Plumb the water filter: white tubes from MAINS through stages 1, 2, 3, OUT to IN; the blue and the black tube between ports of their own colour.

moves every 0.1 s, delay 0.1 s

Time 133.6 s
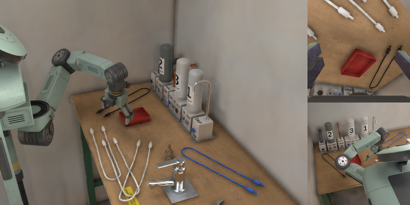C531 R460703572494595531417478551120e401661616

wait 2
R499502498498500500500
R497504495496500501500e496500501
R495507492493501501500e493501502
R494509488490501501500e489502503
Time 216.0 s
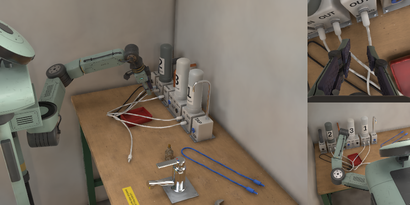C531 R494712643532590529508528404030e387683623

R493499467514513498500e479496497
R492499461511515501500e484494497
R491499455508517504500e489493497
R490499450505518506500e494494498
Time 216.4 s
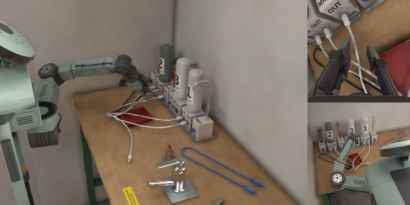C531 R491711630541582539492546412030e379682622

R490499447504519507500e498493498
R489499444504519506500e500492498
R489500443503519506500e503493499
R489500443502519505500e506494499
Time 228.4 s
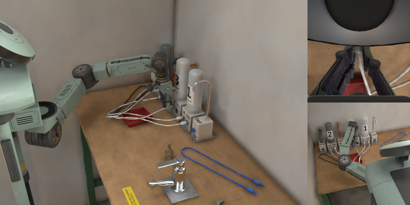C531 R517720619516598506536500407013e420681618

hold
hold
R499499500500500500500
hold
hold
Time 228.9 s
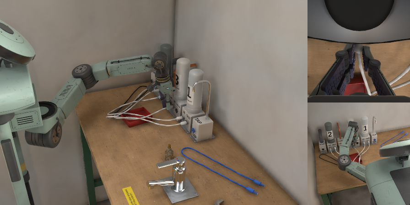C531 R517720619517598507536500407013e419681618

hold
R500500500
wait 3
R500500500500500500517
hold
hold
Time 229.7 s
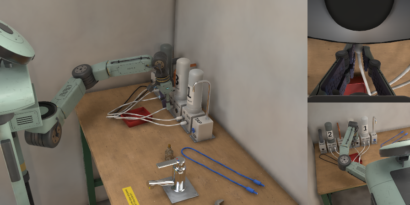C531 R517720619517598507537500407014e420681618

hold
hold
hold
hold
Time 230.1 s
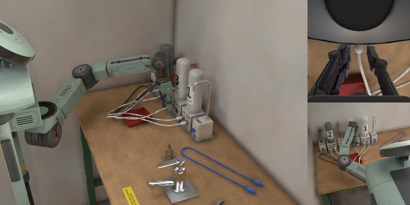C531 R518720619517598506536500407030e420681618

R496495498500501501500
R491487494
R486481487501503498500
R485480481504507493500
R485482476508510489500
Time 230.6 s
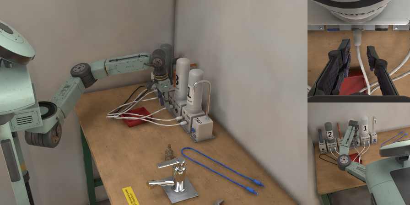C531 R514715616517598507535500406030e417679618

R486485473510511487500e466495506
R487488469510510488500
R486489466511510489500
R485488460510511491500
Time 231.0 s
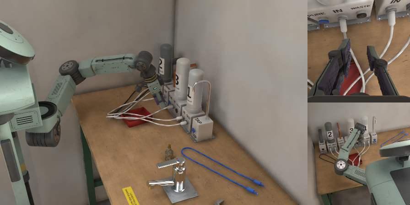C531 R508709606535592516522508403030e404677621

R483487455508512494500e487492499
R483486451505513496500e493489497
R483486450503512498500
R482486449502512500500
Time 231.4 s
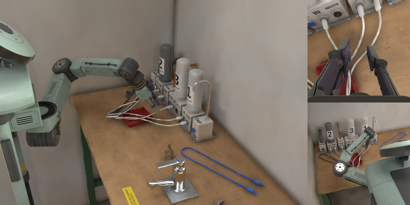C531 R502703588548586520507519402030e398674621

R482486449501512500500
R484486451500510500500e509488495
R485487456499508500500e509486494
R488489464499505500500
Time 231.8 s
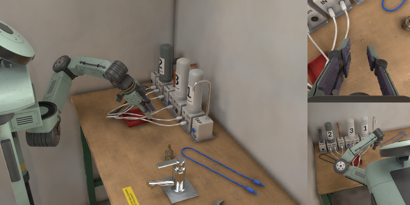C531 R494698567552584515492522403030e400670619

R492493476
R496497488499501500500
R499499495
hold
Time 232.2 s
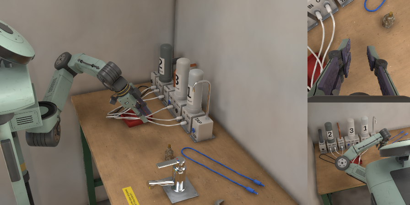C531 R490694556553584512488521403030e403666617

hold
hold
B501498500
B504492500
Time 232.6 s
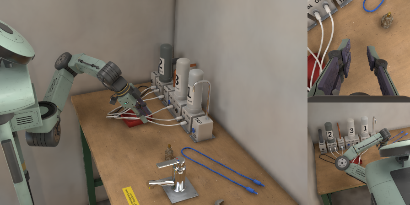C531 R490694556553584511487521403030e403666617

B509484500
B514476500
B518469500
B521463500
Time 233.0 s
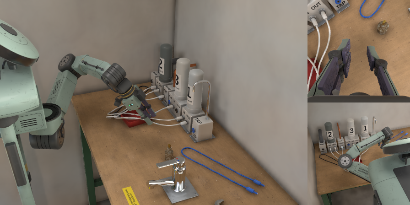C531 R498694550553584511487521403030e411666611

B522461500
B523459500
R500500500 B523460500
B522462500
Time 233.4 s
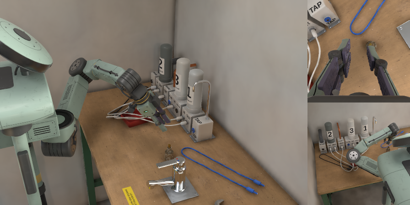C531 R511694539553584511487521403030e422666602

B519467500
B516472501
B512480501
B507487500
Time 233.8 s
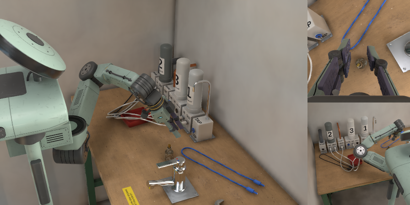C531 R523694530553584511487521403030e435666591

hold
hold
hold
hold
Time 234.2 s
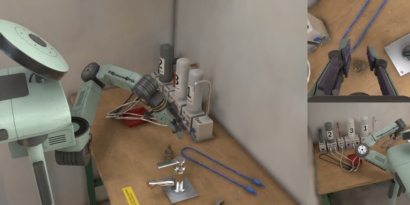C531 R525694528553584511487521403030e438666589

hold
hold
R501500500
R508503497
R518506493500501500500
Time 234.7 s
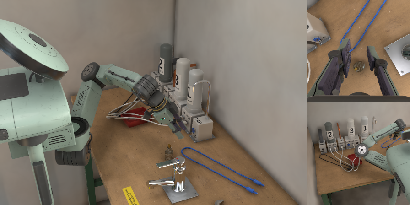C531 R525694528553584511487521403030e438666589

R532510488500503500500e539513497
R543513484500506499500e547518495
R549516481500508499500
R550515481501508499500
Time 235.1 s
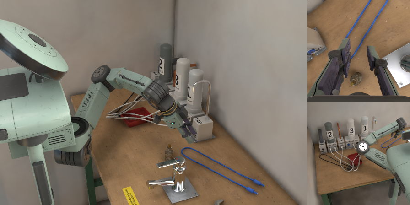C531 R537698524553584509483521404030e451669588

R549514481502509499500
R550515481503510499500
R550515481503510499500e537505481
R549514482503510501500e537504478
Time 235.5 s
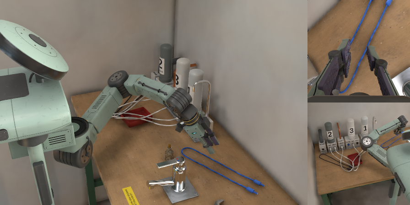C531 R557704516554584504471523407030e468673581

R547512483502510506500e540505473
R547512484501510511500e543506467
R541511486500510514500
R536509488500510515500
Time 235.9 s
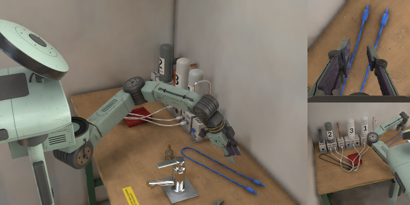C531 R577710509546589500456522413030e484674570

R531509490499510516500
R527509491498510515500
R523510493497510513500
R519511494497510511500
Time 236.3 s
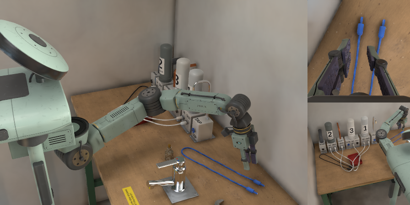C531 R590714504525597493441509420030e500678553

R513512496498507507500
R508512497499504503500
R503507500
R501502500
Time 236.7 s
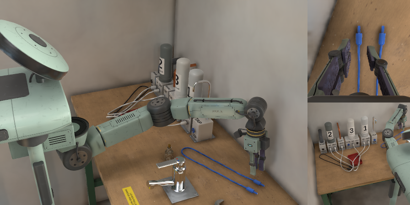C531 R596719502512599488432499427030e507681541

hold
hold
R500506500
R500512499
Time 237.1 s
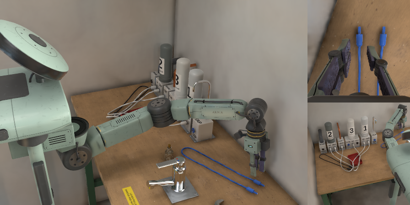C531 R596719502512598488432500427030e507681541

R500518499e498507506
R499520499500499499500e497506509
R499518500
R500515501
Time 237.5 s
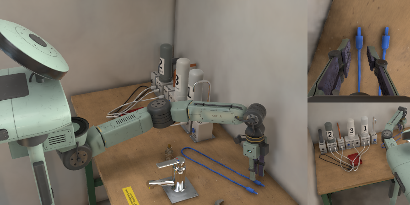C531 R596727502513598488432500426030e506685544

R500510500
R500506500
R500502500
hold
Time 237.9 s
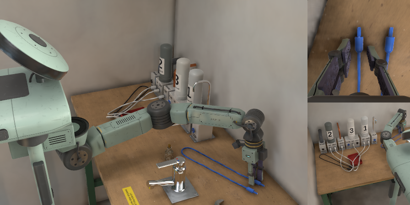C531 R596730502514598488432500426030e506686545

R500501500500500500470
hold
hold
hold
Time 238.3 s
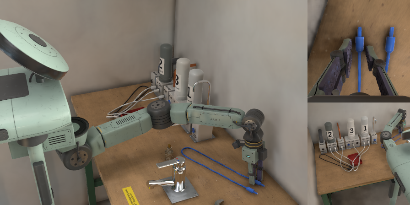C531 R596730502514598488432501426022e506686545

hold
hold
hold
hold
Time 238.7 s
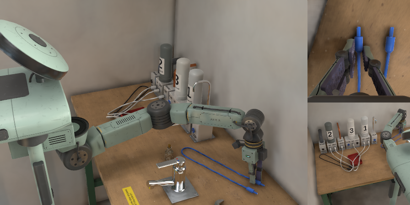C531 R596730502514598488432501426013e506686545

hold
hold
hold
hold
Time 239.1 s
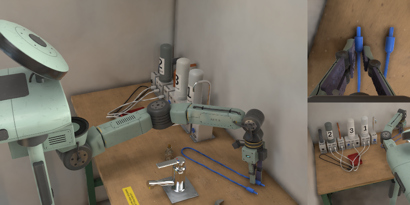C531 R596730502514598488432501426013e506686545

R496492501
R490483503
R476475509501497497500
R463474515502494493500e467483546
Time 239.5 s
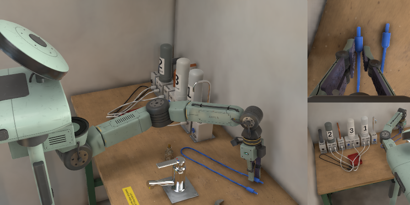C531 R593726503514598488433501426013e505685547

R456478518502492488500
R456484517502491486500
R457489517502490484500
R457491518503490483500
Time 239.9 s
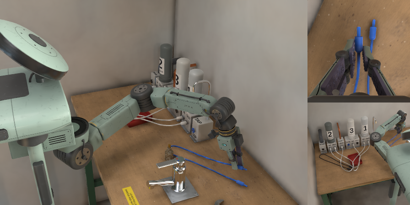C531 R576718510533594495443515419013e490679567

R456492521503490484500
R455492523502489485500e448492531
R453492527501489489500e447493527
R453492531500489495500e450496522
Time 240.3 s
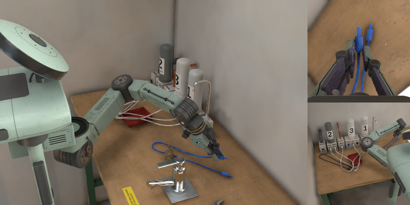C531 R558714518554584504462529412013e469677582

R455494536498487499500e452500518
R458495540498486501500e452500515
R461496544498485502500e452502513
R465497547498484503500e454503510
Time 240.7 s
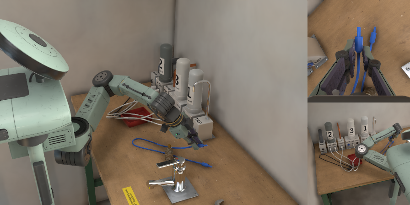C531 R540712533555583513478528407013e448676591

R471499546495483505500e461503506
R476500544493483508500
R483501537491485510500
R488502530490486512500
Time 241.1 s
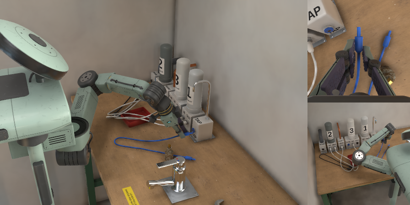C531 R528711551545588517499520402013e432678594

R491504522490487512500
R493505517490487511500
R496506513490486510500
R499507510491485510500e510495498
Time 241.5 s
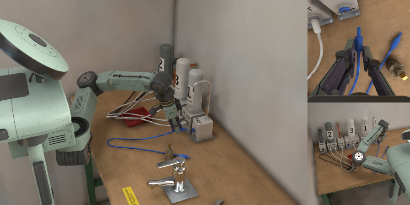C531 R525713560527596510515506401013e430679594

R504511508494485507500
R508513507497486504500
R511512506498491501500
R511509505499496500500
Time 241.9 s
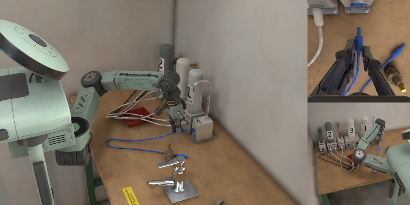C531 R527718564516598507535500406013e436678593

R508505503
hold
hold
hold
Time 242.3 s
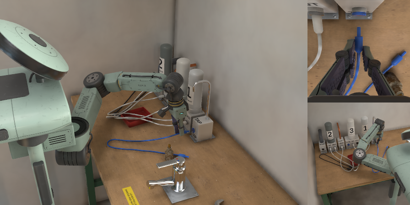C531 R529719564517598506536500407013e437679594

hold
R503501501
R505501502
R507501502
R507501502
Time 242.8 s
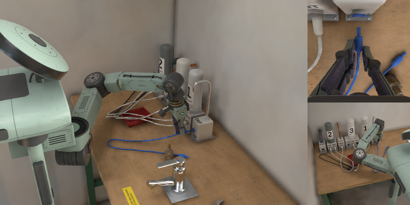C531 R530720565517598506536500407013e438679593

R508500502
R508500503
R508500504
R509500504e506496498
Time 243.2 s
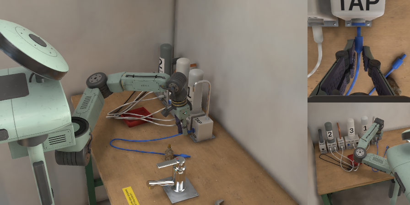C531 R533720566517598506536500407013e441680593

R510500504501499499500
R510501504501499498500
R511501504501500497500
R511501505501500497500
